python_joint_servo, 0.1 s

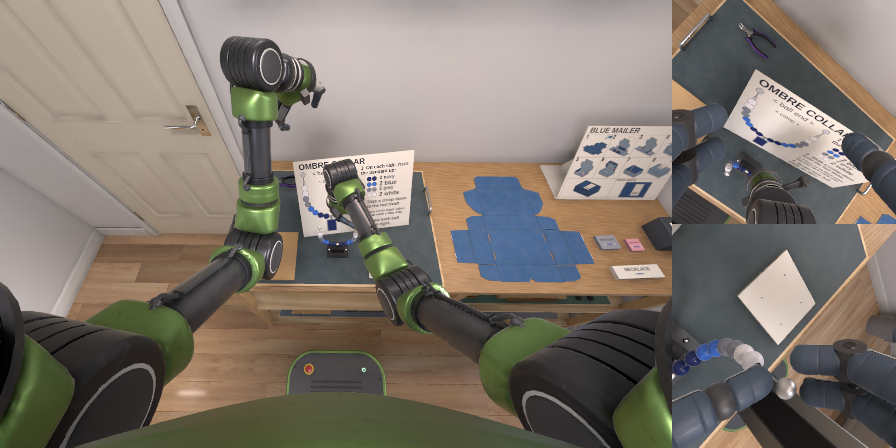R joints -24 25 73 2 -94 144, 539 -68 982, -30 -50 -81, -41 -70 58, 12, tips 0 -15 129, 12 12 129, -12 16 131. L joints -11 37 113 20 -97 141, 666 97 1328, 41 8 -91, 56 -81 18, 72, tips 0 45 145, 12 -43 147, -12 -44 146. Torso joints 780. Base. Camera 103 1 1769, 50 1 -87, 1 -100 0
right.servo_j([-0.413, 0.436, 1.268, 0.043, -1.641, 2.521])
right.gripper.move(0.012)
right.move_thumb(0.000, -0.015, 0.129)
right.move_index(0.012, 0.012, 0.129)
right.move_middle(-0.012, 0.016, 0.131)
left.servo_j([-0.185, 0.638, 1.978, 0.342, -1.698, 2.456])
left.gripper.move(0.072)
left.move_thumb(0.000, 0.045, 0.145)
left.move_index(0.012, -0.043, 0.147)
left.move_middle(-0.012, -0.044, 0.146)
torso.move(0.780)
base.move(0.000, 0.000, 0.000)

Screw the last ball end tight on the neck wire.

right.servo_j([-0.460, 0.357, 1.388, 0.076, -1.710, 2.016])
right.gripper.move(0.013)
right.move_index(0.012, 0.014, 0.130)
right.move_middle(-0.012, 0.015, 0.131)
